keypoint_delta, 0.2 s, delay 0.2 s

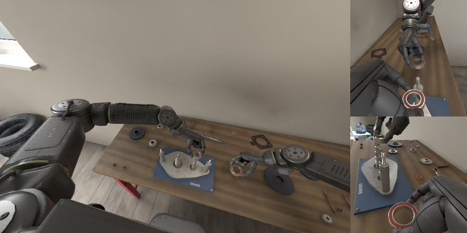R 263 529 195, -46 82 -34, -60 0 80, 25, tips 13 14 105, 13 66 105, 5 36 54, -8 33 49, -18 33 44. L 88 462 232, 13 82 -55, -97 0 -22, 17, tips 13 -18 105, 12 -59 105, 5 -38 53, -9 -36 47, -18 -35 43. Base. Camera 1431, 0 72 69, 100 0 0

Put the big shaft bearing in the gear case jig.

R425444529515500495525500462t503528492i503472492m500501498r500501499l500501499 L500507499513501504485501497t500490498i502510497m500500500r500500500l500500500
